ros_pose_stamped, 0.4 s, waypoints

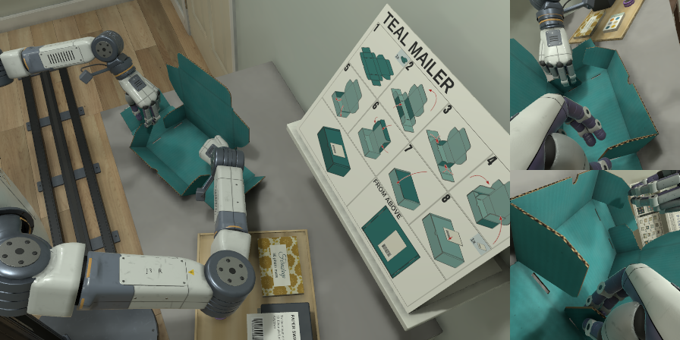R 590 -60 41, 45 4 -89, -9 100 0, 0, tips 15 40 124, 24 53 125, 5 52 125, -10 43 56, -22 42 51. L 499 173 100, -8 -2 -100, -21 98 -1, 21, tips 15 -28 125, 23 -64 126, 6 -64 126, -10 -40 66, -21 -39 60. Base. Camera 170 -659 1096, 37 41 -83, 74 -67 0
right_pose: {position: {x: 0.5898, y: -0.0599, z: 0.0414}, orientation: {x: -0.046, y: 0.972, z: 0.011, w: 0.230}}
right_gripper: {position: 0.0000}
right_thumb: {thumb_x: 0.0152, thumb_y: 0.0402, thumb_z: 0.1236}
right_index: {index_x: 0.0240, index_y: 0.0534, index_z: 0.1252}
right_middle: {middle_x: 0.0052, middle_y: 0.0521, middle_z: 0.1245}
right_ring: {ring_x: -0.0098, ring_y: 0.0429, ring_z: 0.0561}
right_little: {little_x: -0.0217, little_y: 0.0416, little_z: 0.0508}
left_pose: {position: {x: 0.4986, y: 0.1727, z: 0.0999}, orientation: {x: 0.106, y: -0.993, z: 0.007, w: 0.042}}
left_gripper: {position: 0.0207}
left_thumb: {thumb_x: 0.0153, thumb_y: -0.0282, thumb_z: 0.1246}
left_index: {index_x: 0.0235, index_y: -0.0636, index_z: 0.1257}
left_middle: {middle_x: 0.0059, middle_y: -0.0643, middle_z: 0.1255}
left_ring: {ring_x: -0.0098, ring_y: -0.0402, ring_z: 0.0664}
left_little: {little_x: -0.0213, little_y: -0.0390, little_z: 0.0596}
base: {forward: 0.0000, left: 0.0000, turn_left: 0.000}

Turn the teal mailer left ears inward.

right_pose: {position: {x: 0.5901, y: -0.0605, z: 0.0364}, orientation: {x: -0.047, y: 0.973, z: 0.009, w: 0.226}}
right_thumb: {thumb_x: 0.0185, thumb_y: 0.0590, thumb_z: 0.1157}
right_index: {index_x: 0.0210, index_y: 0.0416, index_z: 0.1201}
right_middle: {middle_x: 0.0051, middle_y: 0.0444, middle_z: 0.1211}
right_ring: {ring_x: -0.0100, ring_y: 0.0423, ring_z: 0.0559}
right_little: {little_x: -0.0214, little_y: 0.0416, little_z: 0.0507}
left_pose: {position: {x: 0.4988, y: 0.1727, z: 0.0881}, orientation: {x: 0.110, y: -0.993, z: 0.007, w: 0.042}}
left_gripper: {position: 0.0097}
left_thumb: {thumb_x: 0.0158, thumb_y: -0.0359, thumb_z: 0.1225}
left_index: {index_x: 0.0233, index_y: -0.0584, index_z: 0.1241}
left_middle: {middle_x: 0.0059, middle_y: -0.0602, middle_z: 0.1240}
left_ring: {ring_x: -0.0098, ring_y: -0.0403, ring_z: 0.0654}
left_little: {little_x: -0.0213, little_y: -0.0390, little_z: 0.0581}
